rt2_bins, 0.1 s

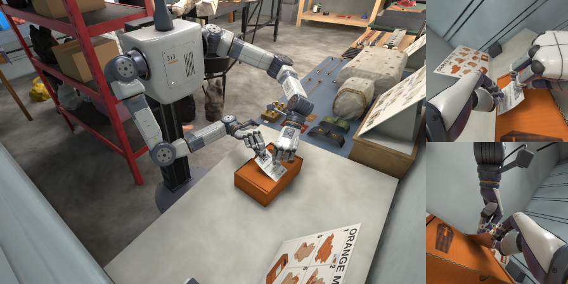R 529 31 913, 82 -31 -49, 50 -6 86, 0, tips 14 40 124, 22 50 125, 5 50 124, -10 43 56, -22 42 51. L 594 43 907, 5 -20 -98, -26 94 -21, 0, tips 15 -42 124, 24 -50 125, 6 -51 125, -10 -41 60, -21 -40 54. Base. Camera 901 -546 1555, -57 51 -65, 70 72 -5

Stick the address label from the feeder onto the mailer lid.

0 125 128 124 128 128 128 255 128 128 128 128 128 128 128 128 128 128 128 128 128 128 128 127 127 119 128 128 128 255 128 128 128 128 128 128 128 128 128 128 128 128 128 128 128 128 128 128
